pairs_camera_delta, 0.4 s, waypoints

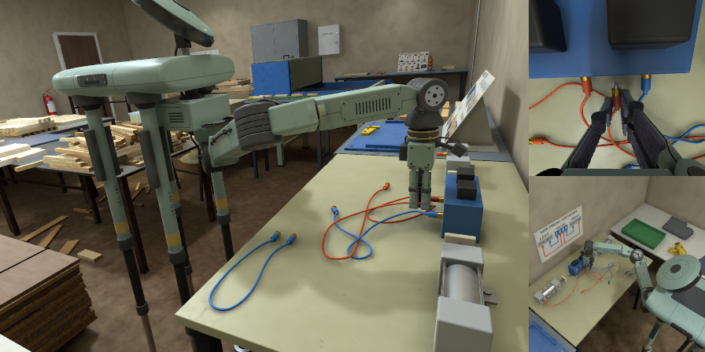R 368 57 797, 11 94 32, -50 33 -80, 12. Base. Camera 1255, -9 -94 -33

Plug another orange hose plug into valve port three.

position x=+7 y=+0 z=-4 rotation rx=+0.0 ry=-0.1 rz=+0.0 grip=-12 | base forward=+0 left=+0 turn_left=+0.0
